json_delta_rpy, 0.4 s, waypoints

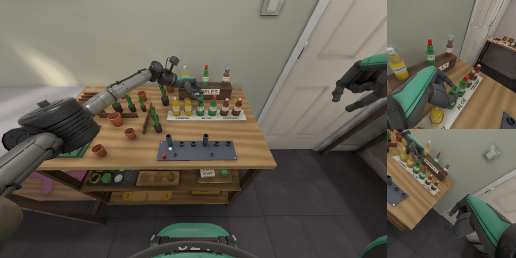R 391 -370 272, 0 0 -100, 98 18 0, 10, tips 15 29 125, 15 65 125, 6 43 74, -10 40 66, -21 39 59. L 645 -29 108, -35 -61 -71, -87 50 0, 7, tips 15 -31 124, 15 -63 125, 6 -44 68, -10 -41 60, -22 -41 55. Base. Head 0 42. Camera 133 0 463, 66 0 -75, 0 -100 0

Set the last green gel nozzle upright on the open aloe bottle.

{"right": {"position": {"x": -0.9, "y": -0.1, "z": -0.5}, "rotation": {"roll": -0.2, "pitch": 0.0, "yaw": -0.2}, "thumb": {"thumb_x": -0.1, "thumb_y": 0.3, "thumb_z": -0.1}, "index": {"index_x": -0.5, "index_y": -0.6, "index_z": 0.0}, "middle": {"middle_x": 0.6, "middle_y": 0.3, "middle_z": -0.7}, "ring": {"ring_x": 0.2, "ring_y": -1.0, "ring_z": 0.2}, "little": {"little_x": -0.1, "little_y": 0.3, "little_z": -0.4}}, "left": {"position": {"x": 0.0, "y": 0.0, "z": -12.0}, "rotation": {"roll": -0.2, "pitch": 0.0, "yaw": 0.3}, "grip": 0.00, "thumb": {"thumb_x": -0.1, "thumb_y": -5.2, "thumb_z": -1.1}, "index": {"index_x": 1.1, "index_y": 4.5, "index_z": -1.2}, "middle": {"middle_x": -0.1, "middle_y": -0.1, "middle_z": 0.3}, "ring": {"ring_x": 0.0, "ring_y": 0.0, "ring_z": 0.1}, "little": {"little_x": 0.8, "little_y": -0.1, "little_z": -0.9}}}
